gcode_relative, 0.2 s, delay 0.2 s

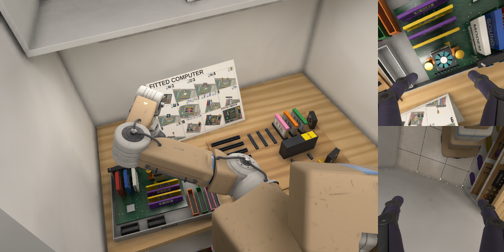R 403 -242 380, 0 0 -100, 0 100 0, 126, tips 0 -74 146, 0 74 147. L -73 640 143, -1 1 -100, -78 62 1, 88, tips 0 56 146, 0 -49 146. Base. Camera -252 -18 1006, 31 61 -73, 84 -53 -9

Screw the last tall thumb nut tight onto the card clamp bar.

T1 G91 G1 X0.5 Y-0.5 Z-0.2
T2 G91 G1 X42.1 Y-25.4 Z-1.3 A-0.2 B0.3 C-6.2 S58.8
T2 M100 (thumb) 0.0 -4.7 0.0
T2 M100 (index) 0.0 6.9 0.0
